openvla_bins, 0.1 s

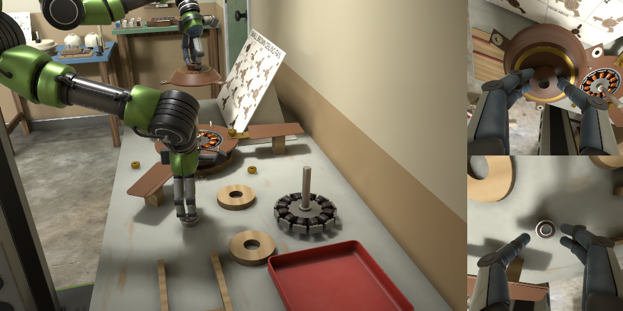R -95 106 873, 4 90 43, 2 43 -90, 47, tips 0 -33 146, 12 32 147, -12 31 147. L -119 -282 1256, 2 88 48, 42 43 -80, 33, tips 0 25 145, 12 -24 146, -12 -25 146. Base. Camera 526, -4 -89 -45

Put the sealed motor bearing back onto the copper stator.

128 132 130 128 128 128 96 128 128 128 128 128 128 128 128 128 128 128 128 128 128 128 36 128 128 128 128 128 128 128 128 128 128 128 128
